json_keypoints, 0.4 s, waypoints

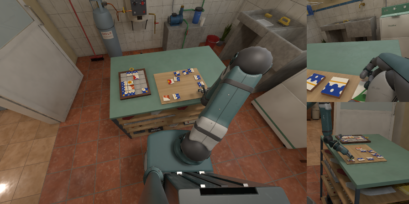R 527 -258 37, 76 15 -63, 20 -98 0, 33, tips 15 14 108, 15 80 110, 6 44 74. Base. Camera 7 172 723, 50 -1 -87, -2 -100 0
{"arm": {"points": [435.6, -276.4, 112.5, 521.9, -232.4, 36.9, 532.2, -284.1, 36.9], "thumb": [15.2, 14.3, 108.3], "index": [15.4, 79.9, 109.7], "middle": [6.2, 44.0, 74.3]}, "base": [0.0, 0.0, 0.000]}

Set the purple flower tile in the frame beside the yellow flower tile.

{"arm": {"points": [419.8, -289.3, 105.1, 509.1, -249.6, 30.7, 516.8, -301.3, 30.8], "thumb": [15.1, 14.1, 108.3], "index": [15.6, 79.3, 109.2], "middle": [6.2, 44.0, 73.7]}, "base": [-0.4, 0.0, 0.000]}
